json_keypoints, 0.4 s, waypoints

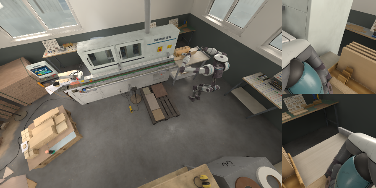R 897 -167 1043, 47 46 -75, 68 -73 -2, 0, tips 29 54 100, 25 66 155, 8 55 93. L 877 287 1036, 62 -33 -71, -56 -82 -10, 0, tips 30 -55 100, 23 -74 157, 9 -55 93. Base. Camera -1007 1931 2645, 53 -12 -84, -27 -96 -4
{"right": {"points": [840.8, -222.3, 1133.1, 890.2, -159.6, 1042.9, 903.9, -174.2, 1042.5], "thumb": [29.4, 54.4, 99.8], "index": [24.7, 66.0, 155.5], "middle": [8.4, 54.7, 93.3]}, "left": {"points": [803.2, 327.5, 1121.6, 871.6, 279.3, 1035.0, 882.8, 295.7, 1037.1], "thumb": [29.5, -54.7, 99.7], "index": [23.5, -73.8, 157.1], "middle": [8.9, -54.6, 93.4]}, "base": [0.0, 0.0, 0.000]}

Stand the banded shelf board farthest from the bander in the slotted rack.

{"right": {"points": [893.7, -135.3, 1131.7, 941.8, -70.2, 1042.5, 956.0, -84.4, 1042.1], "index": [31.8, 28.0, 136.5], "middle": [8.8, 55.1, 94.0]}, "left": {"points": [857.8, 381.1, 1120.3, 925.4, 329.1, 1035.3, 937.3, 345.1, 1037.4], "thumb": [29.5, -54.8, 99.4], "index": [33.4, -27.9, 136.1]}, "base": [0.0, -0.1, 0.000]}
